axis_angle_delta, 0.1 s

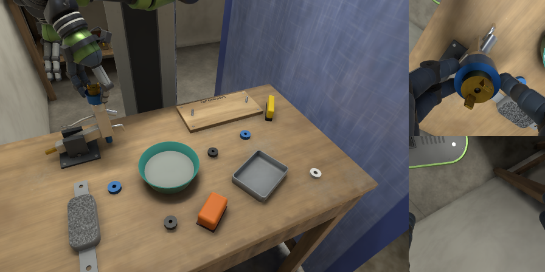R 156 -222 106, 18 0 -98, 98 0 18, 126, tips 0 -75 146, 12 74 147, -12 74 147. L 395 -46 181, -1 0 -100, 55 83 0, 38, tips 0 29 144, 12 -26 147, -12 -25 146. Camera 923 180 563, -71 6 -70, 3 100 6

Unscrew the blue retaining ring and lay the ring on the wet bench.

right index: 0.0 0.0 0.0; middle: 0.0 0.0 0.0
left position: 0.0 0.0 0.0; rotation: 0.00 0.00 -1.00 30.5; gripper: 4.3; thumb: 0.0 0.3 0.0; index: 0.0 -0.3 0.0; middle: 0.0 -0.3 0.0
